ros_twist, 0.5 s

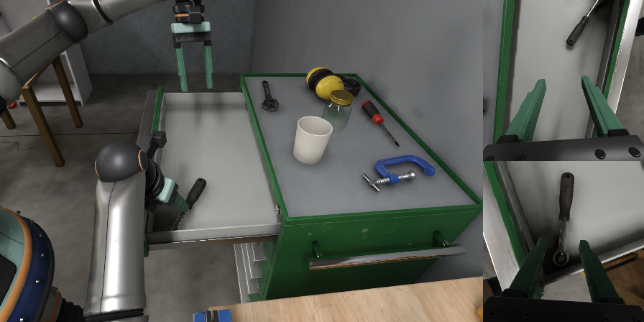R 361 196 943, 21 42 -88, 91 -42 1, 47. L 425 436 1099, 7 -27 -96, -97 -25 0, 52. Camera 423 -230 1430, 14 74 -65, 99 -13 6

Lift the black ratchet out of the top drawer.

right_twist: {linear: {x: 0.012, y: 0.026, z: -0.118}, angular: {x: 0.00, y: 0.00, z: 0.00}}
right_gripper: {position: 0.036}
left_twist: {linear: {x: 0.000, y: 0.000, z: 0.000}, angular: {x: 0.00, y: 0.00, z: 0.00}}
left_gripper: {position: 0.052}
